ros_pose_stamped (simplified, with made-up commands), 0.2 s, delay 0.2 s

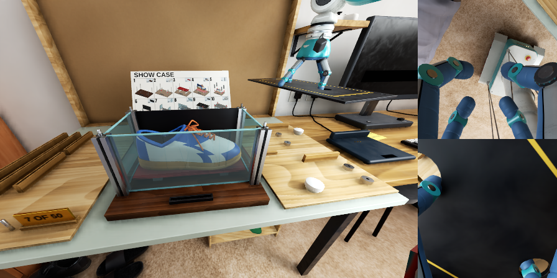R 404 -570 230, 0 0 -100, 97 -23 0, 99, tips 0 -58 123, 95 0 110, 0 55 123, -94 0 110. L 366 333 260, 1 0 -100, 89 -45 1, 40, tips 0 26 123, 26 0 123, 0 -27 124, -26 0 123. Base. Head -32 29. Camera 154 -48 298, 74 -46 -48, -53 -85 0
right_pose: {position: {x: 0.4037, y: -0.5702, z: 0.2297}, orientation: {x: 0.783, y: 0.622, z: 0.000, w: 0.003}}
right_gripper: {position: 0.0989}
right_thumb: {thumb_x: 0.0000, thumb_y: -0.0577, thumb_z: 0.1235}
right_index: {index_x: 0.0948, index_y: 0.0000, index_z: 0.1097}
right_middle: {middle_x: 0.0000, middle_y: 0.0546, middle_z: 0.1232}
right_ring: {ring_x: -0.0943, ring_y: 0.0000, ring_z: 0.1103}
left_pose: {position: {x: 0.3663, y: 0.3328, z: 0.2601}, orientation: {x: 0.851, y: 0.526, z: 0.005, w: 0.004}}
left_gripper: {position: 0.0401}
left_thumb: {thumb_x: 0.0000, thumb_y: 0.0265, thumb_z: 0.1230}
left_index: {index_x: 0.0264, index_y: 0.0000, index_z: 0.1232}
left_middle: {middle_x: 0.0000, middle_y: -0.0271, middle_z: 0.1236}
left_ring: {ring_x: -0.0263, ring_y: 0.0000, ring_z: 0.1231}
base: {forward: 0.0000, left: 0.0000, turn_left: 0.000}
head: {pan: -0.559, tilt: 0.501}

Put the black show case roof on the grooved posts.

right_pose: {position: {x: 0.4181, y: -0.4842, z: 0.2291}, orientation: {x: 0.683, y: 0.730, z: -0.002, w: 0.003}}
right_gripper: {position: 0.0842}
right_thumb: {thumb_x: 0.0000, thumb_y: -0.0244, thumb_z: 0.1196}
right_index: {index_x: 0.0900, index_y: 0.0000, index_z: 0.1137}
right_middle: {middle_x: 0.0000, middle_y: 0.0080, middle_z: 0.1115}
right_ring: {ring_x: -0.0889, ring_y: 0.0000, ring_z: 0.1147}
left_pose: {position: {x: 0.3660, y: 0.3329, z: 0.2602}, orientation: {x: 0.850, y: 0.526, z: 0.005, w: 0.004}}
left_thumb: {thumb_x: 0.0000, thumb_y: 0.0265, thumb_z: 0.1229}
left_index: {index_x: 0.0265, index_y: 0.0000, index_z: 0.1231}
left_middle: {middle_x: 0.0000, middle_y: -0.0272, middle_z: 0.1236}
left_ring: {ring_x: -0.0271, ring_y: 0.0000, ring_z: 0.1231}
base: {forward: -0.0001, left: 0.0000, turn_left: 0.000}
head: {pan: -0.557, tilt: 0.501}
